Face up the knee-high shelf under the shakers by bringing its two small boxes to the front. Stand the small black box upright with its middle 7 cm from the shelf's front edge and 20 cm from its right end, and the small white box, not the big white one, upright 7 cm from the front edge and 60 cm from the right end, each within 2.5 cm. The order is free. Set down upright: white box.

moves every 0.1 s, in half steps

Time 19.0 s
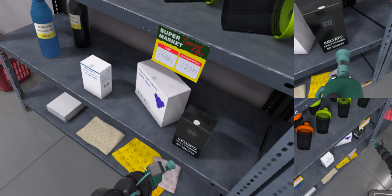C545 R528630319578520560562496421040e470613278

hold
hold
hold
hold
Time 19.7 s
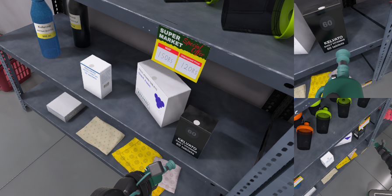C545 R528630319578520560562496421040e470613278

done
